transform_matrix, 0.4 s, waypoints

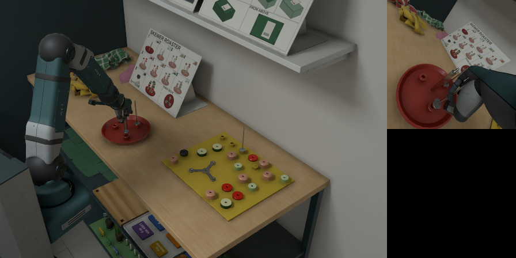R 546 167 98, 6 2 -100, 95 29 6, 0, tips 18 37 106, 19 53 107, 7 43 68. Base. Camera -461 -941 1081, 66 49 -57, 60 -80 0
matrix: -0.295 0.954 0.059 0.546 0.956 0.294 0.019 0.167 0.001 0.062 -0.998 0.098; gripper: 0.000; thumb: 0.018 0.037 0.106; index: 0.019 0.053 0.107; middle: 0.007 0.043 0.068
base: 0.000 0.000 0.000

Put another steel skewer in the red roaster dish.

matrix: -0.294 0.954 0.059 0.546 0.956 0.294 0.018 0.167 0.000 0.061 -0.998 0.093; thumb: 0.018 0.038 0.106; index: 0.019 0.052 0.107
